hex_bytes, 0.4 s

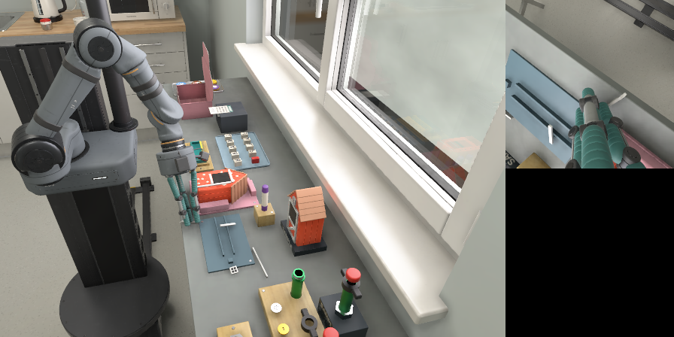R -164 708 739, 21 88 -42, -97 23 0, 18. Camera 1557, 1 58 81, 100 -1 0

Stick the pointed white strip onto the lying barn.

8027FD7EF800800800DAB
